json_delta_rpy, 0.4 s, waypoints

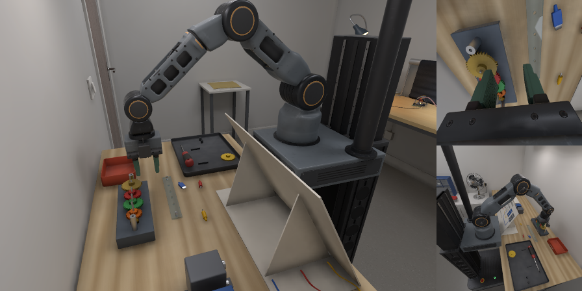R 573 25 115, -1 0 -100, -100 -1 1, 42. Base. Camera 566 717 498, -26 -86 -43, -96 29 -1

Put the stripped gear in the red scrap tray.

{"arm": {"position": {"x": 49.7, "y": -0.1, "z": 0.3}, "rotation": {"roll": 0.0, "pitch": -0.1, "yaw": 0.0}}}
